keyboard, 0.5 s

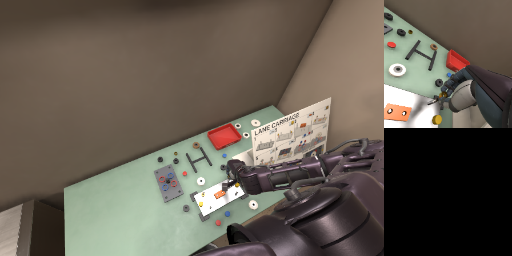R 156 670 290, 0 100 0, -12 0 99, 8, tips 13 27 104, 20 49 106, 5 47 106, -8 35 50, -18 34 45. Base. Camera 757, 0 78 62, 100 0 0

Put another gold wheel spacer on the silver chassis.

> d2 f9 s2 x8
